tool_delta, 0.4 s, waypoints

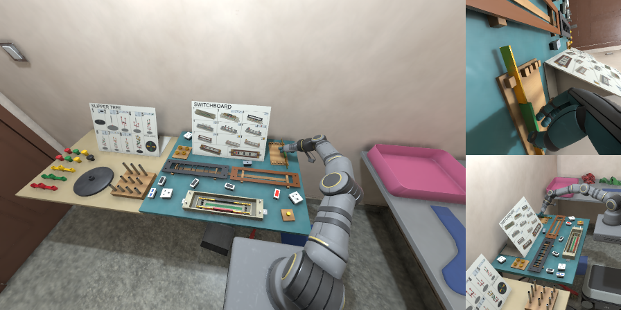R 304 659 623, 4 83 56, -100 0 8, 18, tips 13 24 105, 18 54 106, 3 54 105. Base. Head 8 48. Camera 688, 0 74 67, 100 0 0

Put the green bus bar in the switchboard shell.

R504500506500500500483t500509500i500490500m500491500
